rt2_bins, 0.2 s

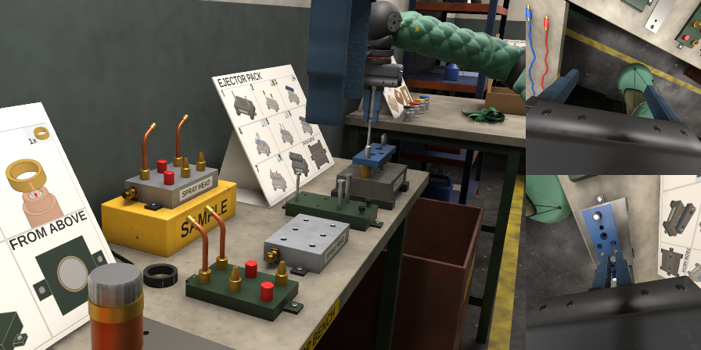R 551 -421 184, 0 0 -100, 98 -18 0, 10. L 515 452 351, 0 0 -100, 0 -100 0, 110. Camera 465 835 403, 25 -93 -28, -96 -27 4

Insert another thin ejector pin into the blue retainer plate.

0 128 128 118 128 128 128 255 128 128 128 128 128 128 0
